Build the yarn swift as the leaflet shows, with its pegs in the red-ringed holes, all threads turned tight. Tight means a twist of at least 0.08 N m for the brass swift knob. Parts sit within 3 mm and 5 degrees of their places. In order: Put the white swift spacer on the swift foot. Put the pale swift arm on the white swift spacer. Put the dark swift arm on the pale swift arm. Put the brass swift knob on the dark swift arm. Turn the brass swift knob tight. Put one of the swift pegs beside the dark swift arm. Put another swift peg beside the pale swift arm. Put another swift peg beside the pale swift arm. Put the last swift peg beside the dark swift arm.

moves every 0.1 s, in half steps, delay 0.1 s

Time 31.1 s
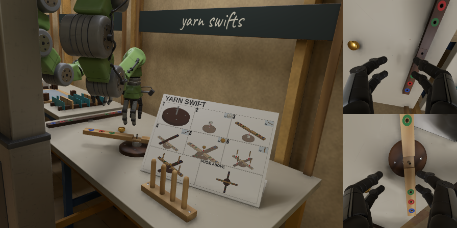C516 R465584522500600500486500401073t518455646i518545647m482545647r482455647e453532445 L411586595500600500414500551055t519536646i518464647m482464647r482536647e384542525

R504494503
L499498498501498502500
R501500497
hold
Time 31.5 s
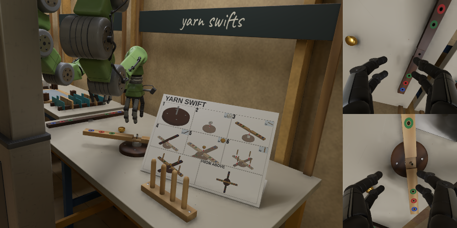C516 R466583523500600500484500401074t518455646i518545647m482545647r482455647e453532447 L410585596499600500411500546055t519536646i518464647m482464647r482536647e384542526

hold
hold
L501498497
R501500497
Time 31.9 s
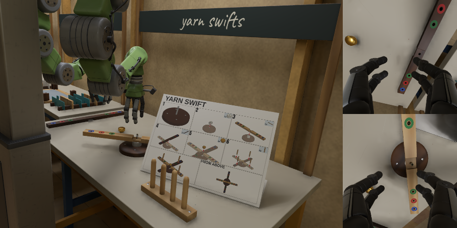C516 R466583523500600500484500401074t518455646i518545647m482545647r482455647e454532447 L410585596499600500411500546055t519536646i518464647m482464647r482536647e384542526

hold
hold
hold
hold
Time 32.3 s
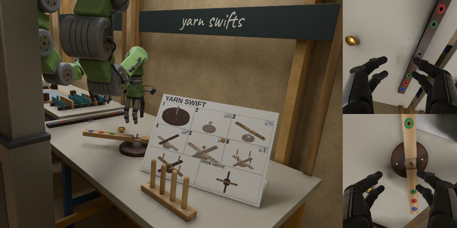C516 R466583523500600500484500401074t518455646i518545647m482545647r482455647e453532447 L410585596499600500411500546055t519536646i518464647m482464647r482536647e384542526

B498501498
B491507489
B480516476
B469525462
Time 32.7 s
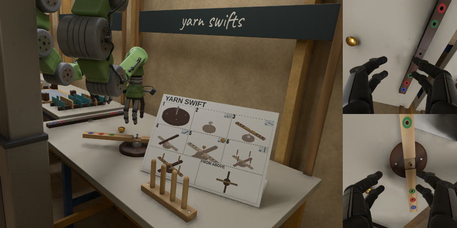C516 R465584521500600500482500402074t518455646i518545647m482545647r482455647e452532446 L411585595499600500413499548055t519536646i518464647m482464647r482536647e383542526

B460531452
B455536446
B454538445
B457536447
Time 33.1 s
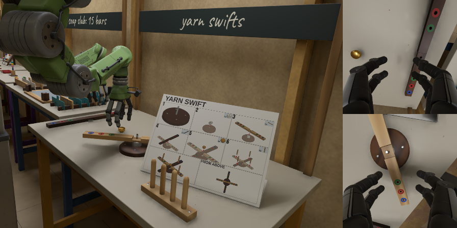C516 R450583507501600500467500405074t518455646i518545647m482545647r482455647e429532436 L407585588499600500420499561055t519536646i518464647m482464647r482536647e372542524

B463531453
B471524463
B481515476
B492506489
